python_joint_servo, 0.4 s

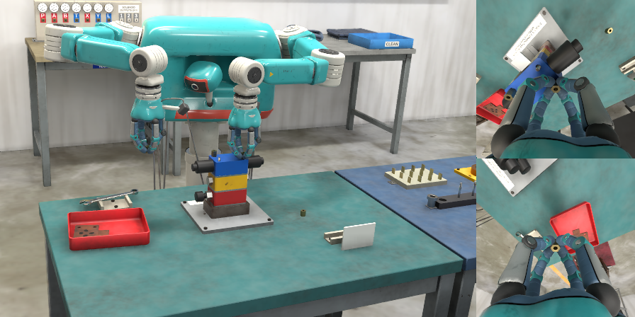R joints 88 51 -76 84 -83 89 -63, 526 -219 209, 0 -1 -100, 41 -91 0, 8, tips 0 -11 123, 11 0 123, 0 10 123, -11 0 123. L joints 87 22 -68 73 86 -94 -8, 496 27 178, 0 2 -100, -26 97 2, 8, tips 0 11 123, 11 0 123, 0 -10 123, -11 0 123. Torso joints 474. Base. Camera 1977 -307 707, -92 20 -34, 19 98 5
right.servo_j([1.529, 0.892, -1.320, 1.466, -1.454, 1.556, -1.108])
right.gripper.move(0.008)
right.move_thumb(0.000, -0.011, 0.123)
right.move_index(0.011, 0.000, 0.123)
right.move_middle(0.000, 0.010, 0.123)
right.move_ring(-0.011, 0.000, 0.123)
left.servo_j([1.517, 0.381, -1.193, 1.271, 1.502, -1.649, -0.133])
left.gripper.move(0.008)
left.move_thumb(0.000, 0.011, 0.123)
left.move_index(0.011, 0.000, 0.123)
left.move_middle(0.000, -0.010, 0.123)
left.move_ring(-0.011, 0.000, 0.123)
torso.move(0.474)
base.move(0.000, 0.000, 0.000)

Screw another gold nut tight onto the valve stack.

right.servo_j([1.535, 0.894, -1.318, 1.467, -1.450, 1.563, -1.107])
right.gripper.move(0.000)
right.move_thumb(0.000, 0.002, 0.115)
right.move_index(-0.007, -0.002, 0.112)
right.move_middle(0.000, -0.009, 0.110)
right.move_ring(0.007, -0.002, 0.111)
left.servo_j([1.540, 0.396, -1.216, 1.279, 1.534, -1.636, -1.111])
left.gripper.move(0.000)
left.move_thumb(0.000, -0.002, 0.116)
left.move_index(-0.009, 0.000, 0.111)
left.move_middle(0.000, 0.008, 0.112)
left.move_ring(0.007, 0.000, 0.112)
torso.move(0.469)
